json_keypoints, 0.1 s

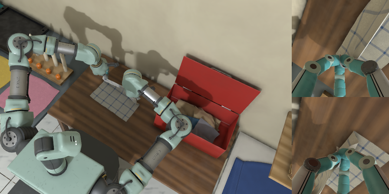R 549 -9 110, 32 7 -95, -95 7 -31, 0, tips 0 -5 147, 10 -2 148, 4 6 145. L 567 183 111, 31 -9 -95, -53 -85 -9, 0, tips 0 7 148, 5 -3 147, -5 -4 148. Base. Camera -85 -304 1232, 49 18 -85, 49 -87 10
{"right": {"points": [511.2, -16.6, 223.8, 558.8, -9.4, 113.4, 539.8, -8.1, 107.1], "thumb": [0.0, -5.3, 147.1], "index": [10.3, -1.6, 148.2], "middle": [3.9, 6.3, 144.7]}, "left": {"points": [529.6, 193.8, 224.3, 561.3, 174.8, 109.7, 571.8, 191.7, 111.5], "thumb": [0.0, 7.5, 147.9], "index": [5.3, -3.3, 147.1], "middle": [-4.8, -4.4, 148.2]}, "base": [0.0, 0.0, 0.000]}

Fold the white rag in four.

{"right": {"points": [479.2, -15.2, 207.4, 536.6, -9.1, 100.3, 498.2, -6.2, 87.6], "thumb": [0.0, 12.7, 135.6], "index": [-17.7, -10.6, 129.9], "middle": [18.1, -10.5, 130.9]}, "left": {"points": [501.0, 194.1, 208.0, 527.3, 167.0, 92.4, 547.8, 199.9, 95.9], "thumb": [0.0, -12.1, 136.5], "index": [-16.4, 9.1, 130.9], "middle": [18.8, 10.9, 130.0]}, "base": [-0.1, 0.1, 0.000]}
